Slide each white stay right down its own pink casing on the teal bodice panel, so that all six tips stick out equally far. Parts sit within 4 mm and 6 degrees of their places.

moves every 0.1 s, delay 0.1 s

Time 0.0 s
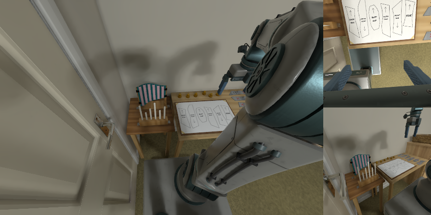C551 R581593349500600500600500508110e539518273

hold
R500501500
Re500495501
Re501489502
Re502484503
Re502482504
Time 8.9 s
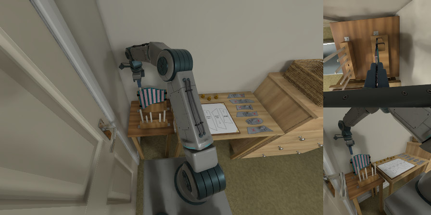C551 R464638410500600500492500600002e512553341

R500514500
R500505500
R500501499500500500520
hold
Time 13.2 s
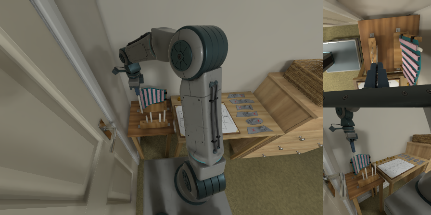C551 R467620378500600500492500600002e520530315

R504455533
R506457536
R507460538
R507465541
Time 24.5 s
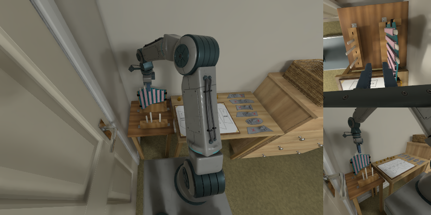C551 R481634396500600500492500600022e525540331

R504528448
R504536453
R503542461
R502545475
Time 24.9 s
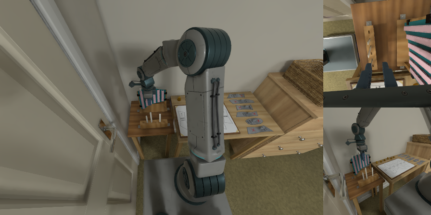C551 R483646376500600500492500600022e525533322

R501543488
R501535496
R500525498
R500513500
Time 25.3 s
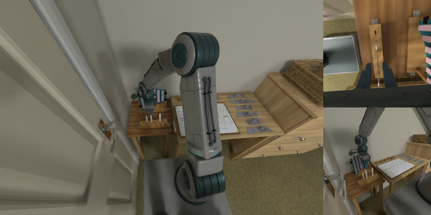C551 R483662371500600500492500600022e522537326

hold
hold
hold
R500499500500500500478
hold
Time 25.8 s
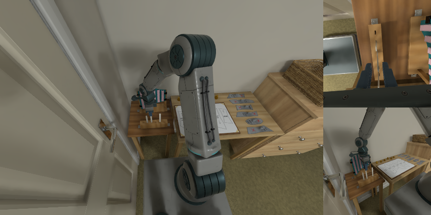C551 R483664371500600500492500600022e521539328

hold
hold
R500496500
R500489500
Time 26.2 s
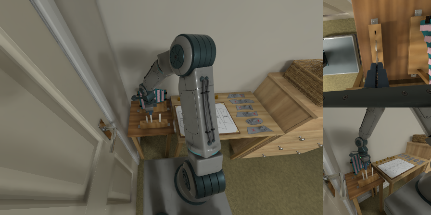C551 R483664371500600500492500600002e521539328

R500477500
R500467500
R501458502
R500453506
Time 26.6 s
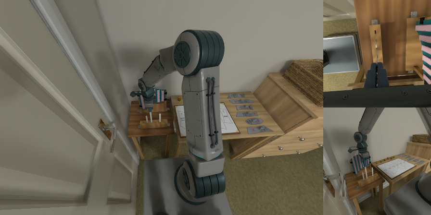C551 R483654371500600500492500600002e523535324

R501450512
R501450519
R502451524
R503453528
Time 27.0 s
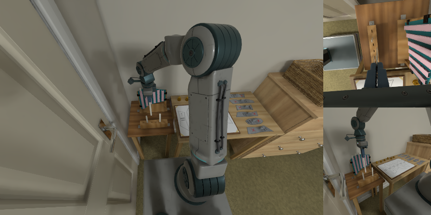C551 R483634377500600500492500600002e527530316

R503454531
R504455534
R506457536
R507460538
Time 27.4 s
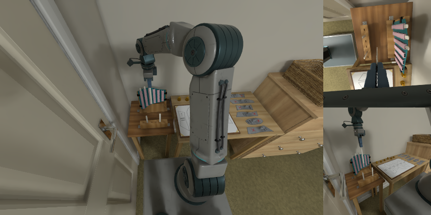C551 R484615389500600500492500600002e528530317

R507465540
R507473543
R505484539
R503497530
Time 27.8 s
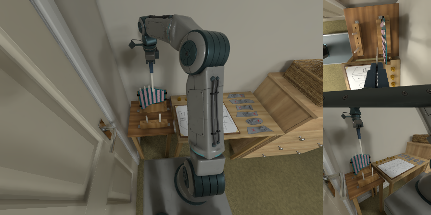C551 R487602405500600499492501600002e528536326

R501504518
R500504508
hold
hold
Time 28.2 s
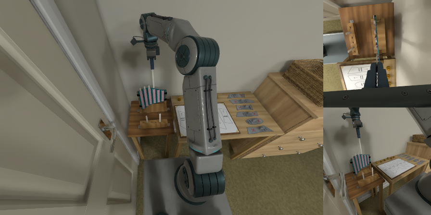C551 R488602412500600499492501600002e526542333

R500502499
R500505499
R500509499
R500513500
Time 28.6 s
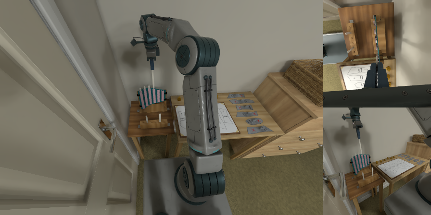C551 R488604412500600500492500600002e526542333

R500521500
R500529500
R500539500
R500545501
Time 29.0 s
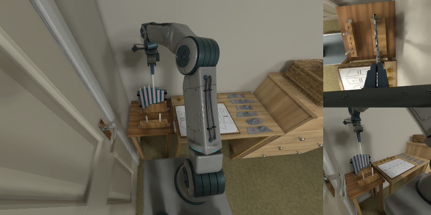C551 R488613412500600500492500600002e526542334

R501549501
R501548500
R501543500
R500535500
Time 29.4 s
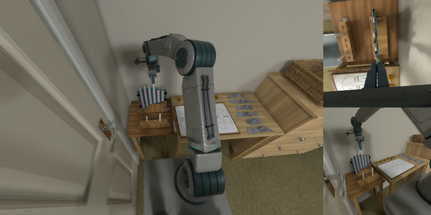C551 R488632412500600499492501600002e527546337

R499524500
R500514499
R500505500
R500501500500500500520
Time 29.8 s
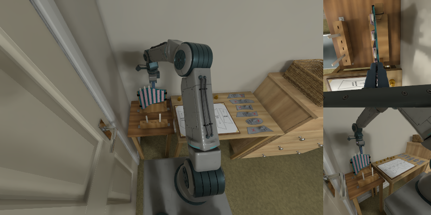C551 R488641412500600500492500600002e526549340

hold
R500501500
hold
hold
hold
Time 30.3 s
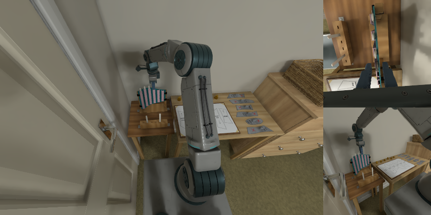C551 R488641412500600500492500600022e526549340

R500492500
R501485498
R503481486
R505484472
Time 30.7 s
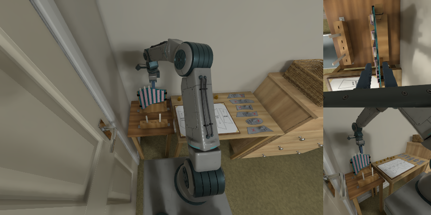C551 R488639411500600500492500600022e526548339

R508494459
R511506453
R513517451
R514521453
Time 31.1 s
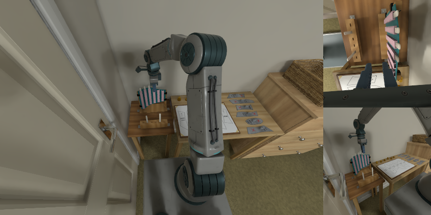C551 R491636397500600500492500600022e529538329

R514527456
R513532460
R512539467
R510542475
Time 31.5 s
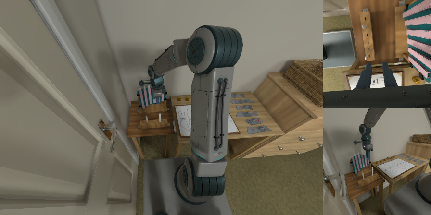C551 R496647379500600500492500600022e531533321

R507542485
R503537493
R501529498
R500520500
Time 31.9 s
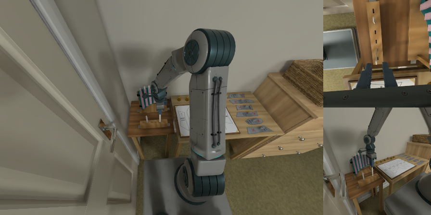C551 R499663372500600500493500600022e530536326

R500510500
hold
hold
R500500500
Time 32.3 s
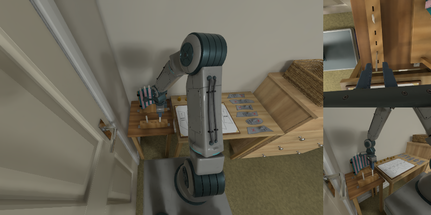C551 R499668372500600500492500600022e528539329

hold
R500500500500500500478
hold
hold
hold
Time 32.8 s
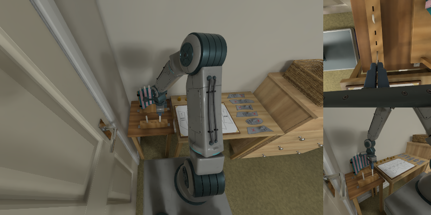C551 R499668372500600500492500600002e528539329

R500496500
R500489500
R500478500
R500468500
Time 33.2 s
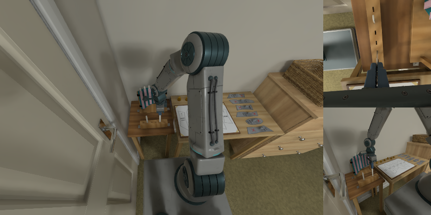C551 R499666372500600500492500600002e529538328

R500460502
R500455505
R499452512
R499452518
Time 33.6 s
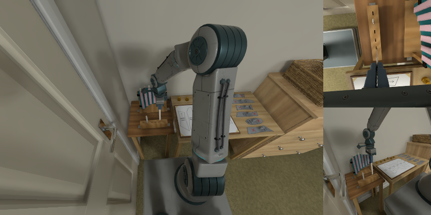C551 R499649373500600500492500600002e532532319

R498453525
R498454529
R497455531
R497457533
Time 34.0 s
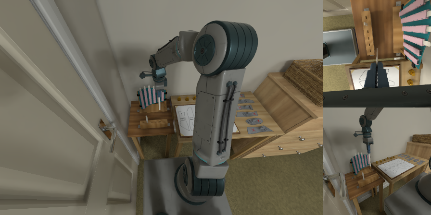C551 R498630383500600500492500600002e533529315

R497459535
R497461538
R497467540
R497474542
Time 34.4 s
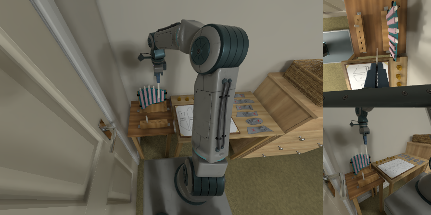C551 R497615396500600499492501600002e533532320

R498486538
R498497529
R498504518
hold
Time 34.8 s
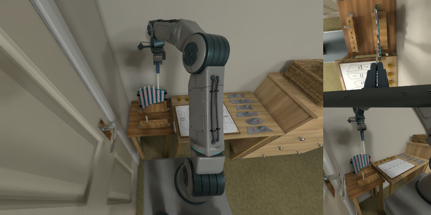C551 R496609411500600499492501600002e531539330

hold
hold
hold
R500503500
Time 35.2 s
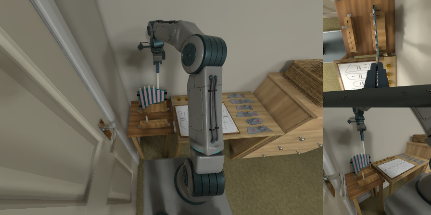C551 R496609412500600500492500600002e530541332

R501506500
R501510500
R500514500
R500524500
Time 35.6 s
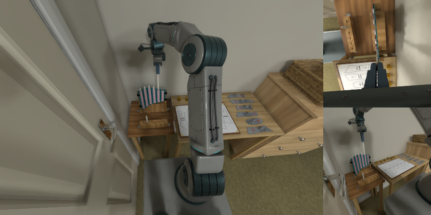C551 R496612412500600500492500600002e530541333

R500535500
R501548500
R500555500
R500553500
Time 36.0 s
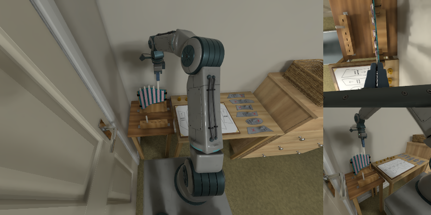C551 R496627412500600499492501600002e531543335

R500543500
R500528500
R500515500
R500505500
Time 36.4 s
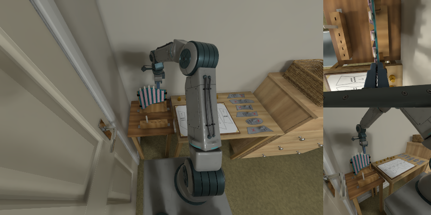C551 R496643412500600500492500600002e530548340

R500502499500500500520
hold
hold
hold
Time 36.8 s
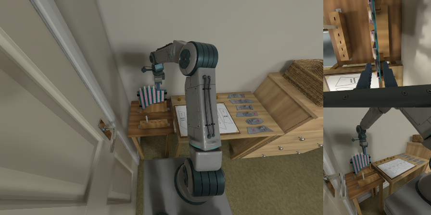C551 R496644412500600500492500600022e530549340

hold
hold
hold
R500491500
R500484498
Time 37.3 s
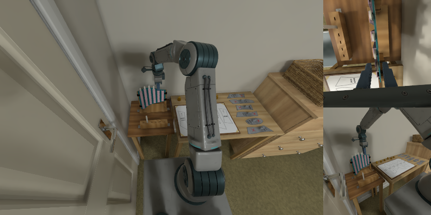C551 R496644412500600500492500600022e530549340

R497481484
R493486467
R486497454
R481508450
